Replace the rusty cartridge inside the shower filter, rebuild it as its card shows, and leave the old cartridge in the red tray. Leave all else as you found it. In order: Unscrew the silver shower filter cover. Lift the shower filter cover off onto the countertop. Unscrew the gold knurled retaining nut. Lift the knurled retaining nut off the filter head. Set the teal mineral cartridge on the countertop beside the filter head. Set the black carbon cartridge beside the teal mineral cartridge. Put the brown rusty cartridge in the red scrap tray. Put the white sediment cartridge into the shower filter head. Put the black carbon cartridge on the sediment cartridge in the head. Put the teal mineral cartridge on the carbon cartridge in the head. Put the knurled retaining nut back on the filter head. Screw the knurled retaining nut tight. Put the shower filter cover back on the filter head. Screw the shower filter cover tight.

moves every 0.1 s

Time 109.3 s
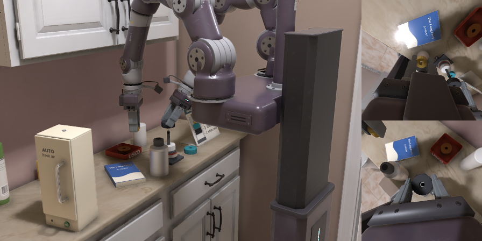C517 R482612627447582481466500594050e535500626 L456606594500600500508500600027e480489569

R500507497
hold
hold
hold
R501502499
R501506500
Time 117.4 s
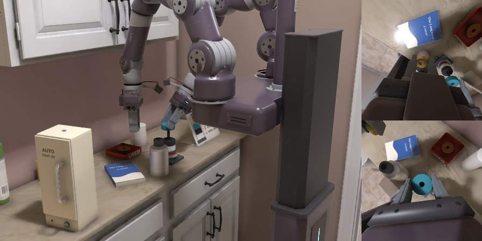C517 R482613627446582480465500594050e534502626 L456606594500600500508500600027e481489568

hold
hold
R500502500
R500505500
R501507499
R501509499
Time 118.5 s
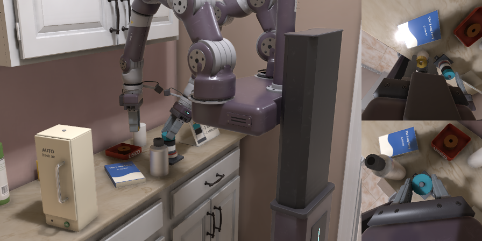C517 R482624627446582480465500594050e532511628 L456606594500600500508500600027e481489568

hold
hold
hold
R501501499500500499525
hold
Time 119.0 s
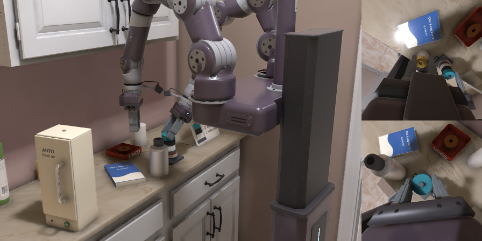C517 R482624627446582480465500594050e532511628 L456606594500600500508500600027e481489568

hold
hold
L501499499
hold
hold
R500492500
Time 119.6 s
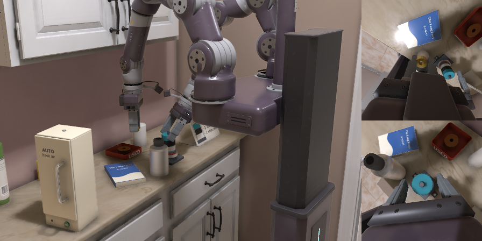C517 R482624627447582480465500594075e532511628 L456606594500600500508500600027e481489568

R501483500 L501499500500499500500
R504470502 L502499501500497500500
R510461505 L504500503500494500500
R523466512500501500500 L508500506500489500500
R536477520500502500500 L510500509500485501500
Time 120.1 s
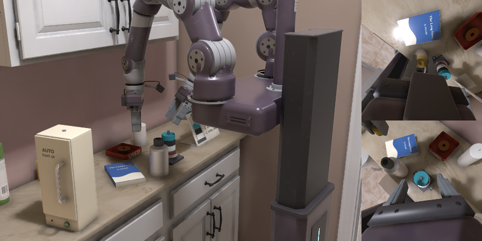C517 R489608631446582481467499594075e539497628 L458607596500600500495500600027e481490570

R543485525499502500500 L511500512500483501500
R546488526499502500500 L511501512501482500500
R546489526500502500500 L511501512501482500500
R545489525500503499500 L511500511500482500500
R544490524500503499500 L511500511500481500500
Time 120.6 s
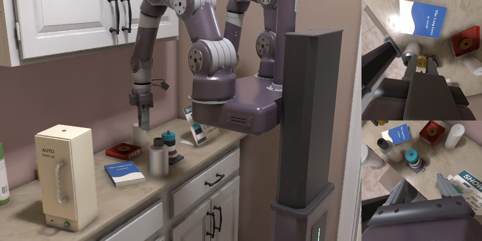C517 R513601646445582483471500596075e554489637 L464607603500600500461500592027e485491574

R540491522 L511500511500481500500
R530493516500501499500 L511501511500481500500
R520496510500501499500 L511501512501481500500
R510498504 L510501511501482500500
L510500510500482500500
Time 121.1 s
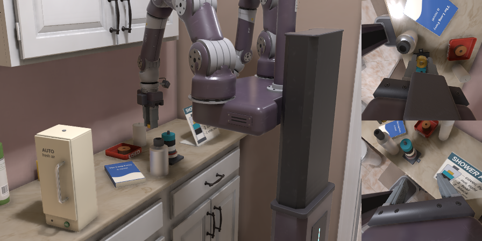C517 R524599653445582484473500596075e564487642 L469608610500600500431500572027e488492578

L510500510500481500500
L511501511500481500500
L511501512500481500500
L511501511501481500500
L511501511501482500500
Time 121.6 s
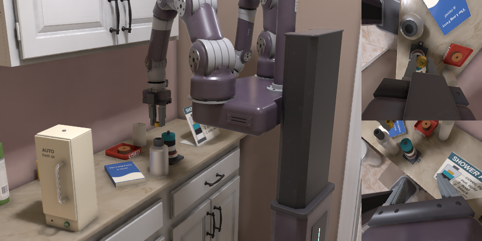C517 R524599653445582484473500596075e563487642 L475609617500600500410500543027e492494582

L510500511500482500500
L510500511500481500500
L510501511500481501500
L511501511500481501500
L511501511501481500500
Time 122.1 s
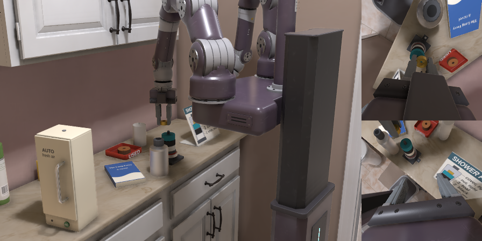C517 R524599653445582484473500596075e563487642 L481610624500600499400500509027e496497586

L510504510501482500500
L509508509500484500500
L506511506500489500500
R500499499 L503513502501495500500
L502508500501498500500
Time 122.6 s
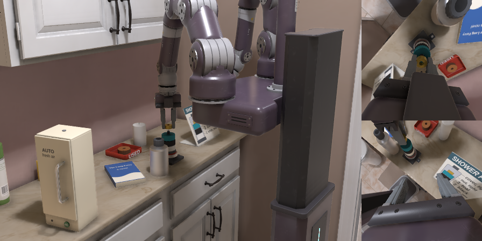C517 R524599653445582484473500596075e563486642 L484616628500600500401500487027e497502590

L501502498
hold
hold
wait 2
L499499499
R500499498
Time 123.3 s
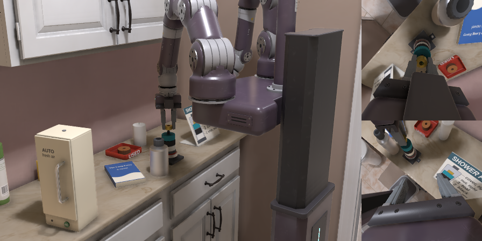C517 R524599653445582484473500596075e563487642 L484616628500600500401500487027e497502590

hold
hold
hold
L500502498
L500504498
L500506498
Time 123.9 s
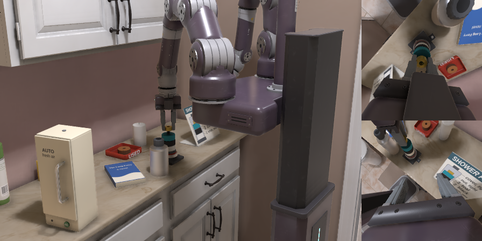C517 R524599653445582484473500596075e563486642 L484617628500600500401500487027e497503591

L500506498
L500505499
L501505499
hold
hold
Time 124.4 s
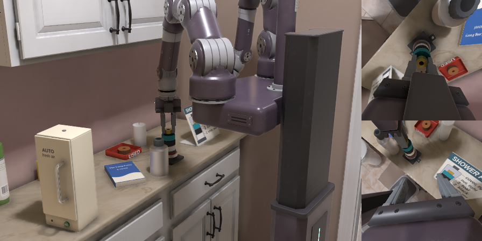C517 R524599653445582484473500596075e563486642 L484620628500600500401500487027e497505591

hold
L500502498500523500500
L500502498500546500500
L501502498500555500500
L501502498500555499500
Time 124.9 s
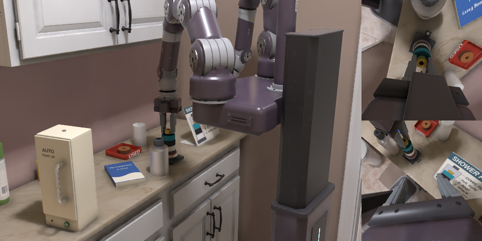C517 R524599653445582484473500596075e563487642 L484620628499600500409499540027e497505592

L501502498500556499500
L501501498500556499500
L501501498500556499500
L501501498500556499500
L501501498500555499500
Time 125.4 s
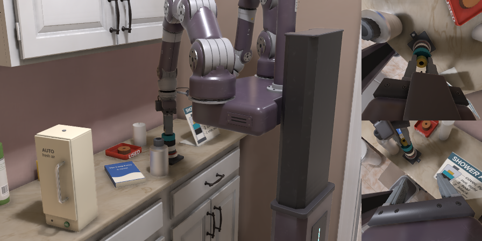C517 R524599653445582484473500596075e563487642 L484620628499600500489499599027e497505591

L501501498500556499500
L501501497500556499500
L501501497499555499500
L501501497499555500500
L501501497500555499500
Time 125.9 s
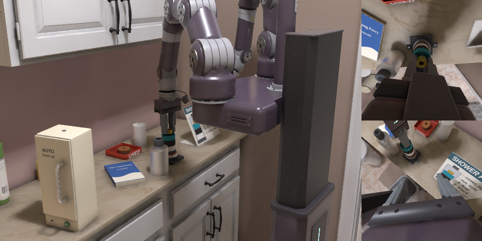C517 R524599653445582484473500596075e563486642 L484620629500600501581500559027e497505591

L501501497500556499500
L501501497500556500500
L501501497500556500500
L501501497500556499500
L501501497500556499500
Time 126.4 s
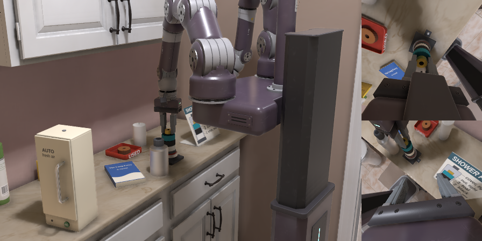C517 R524599653445582484473500596075e563486642 L484620629500600501592500460027e497505591

L500501497500556499500
L500501497500556499500
L500501497499556499500
L500501497499556500500
L500501497500555500500
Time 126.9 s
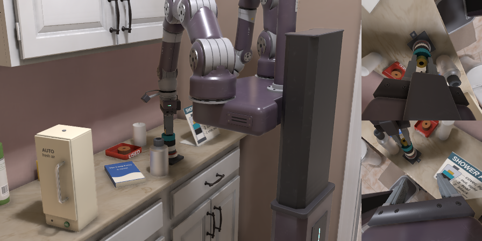C517 R524599653445582484473500596075e563486642 L484620628500600500511500401027e497506591

L500500497500555499500
L500500497500556499500
L500500498500556500500
L500500498500551500500
R500499498 L500500498500532500500
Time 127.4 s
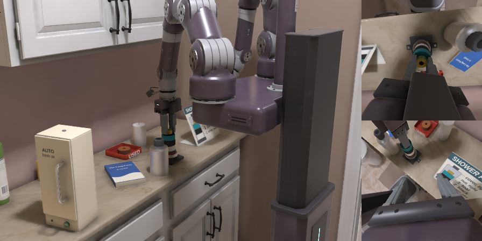C517 R524599653445582484473500596075e563486642 L484620628500600500420500439027e497506591

hold
hold
hold
L500500498500500500514
hold
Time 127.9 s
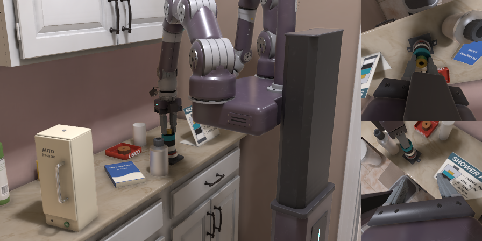C517 R524599653445582484473500596075e563486642 L484620628500600500415500447029e497505591

hold
hold
L500499499500487500500
L500499499500465500500
L500499499500450500500
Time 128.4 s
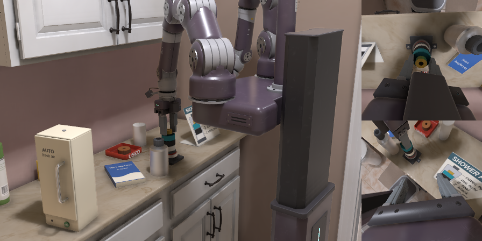C517 R524599653445582484473500596075e563486642 L484620628500600500438500422041e497506591

L500499499500445501500
L500499499500445501500
L501499498500445500500
L501499498500445500500
L500499499500445500500
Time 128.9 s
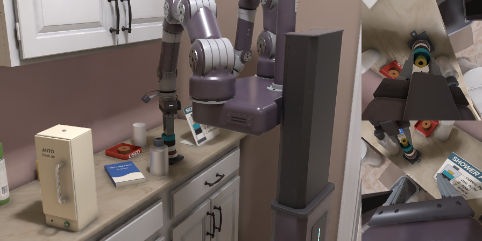C517 R524599653445582484473500596075e563486642 L484620628500600500536500407041e497506591

L500499499500445501500
L500499498499445501500
L500499498500445500500
L500499499500445500500
L500499499500445500500
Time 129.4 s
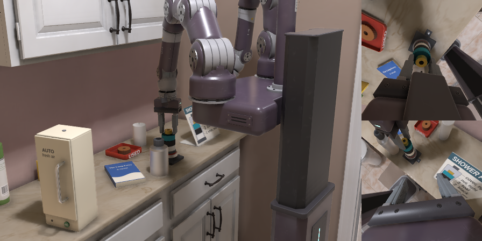C517 R524599653445582484473500596075e563486642 L484620628500600500597500474041e497505591

L500499499500444500500
L500499498500444501500
L501499498500445501500
L501499499500446500500
L500499499500445500500
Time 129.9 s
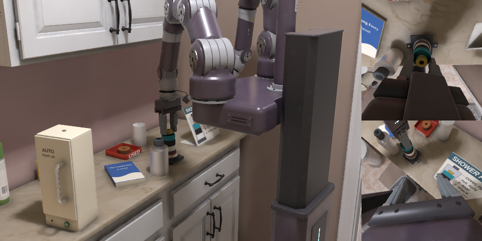C517 R524599653445582484473500596075e563486642 L484620628500600500563500578041e497505591

L500499498500445500500
L500499498500445500500
L500499499500445501500
L500499499500445501500
L500499499500445500500
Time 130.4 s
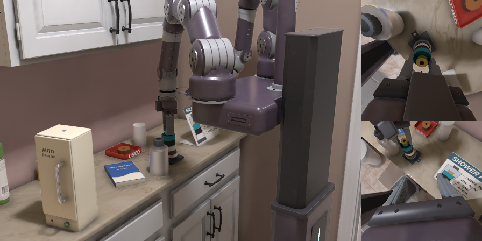C517 R524599653445582484473500596075e563486642 L484620628500600500464500593041e497505591

L500499499500445500500
L500499498500445501500
L500499498500445501500
L501499499500445501500
L501499499500445501500
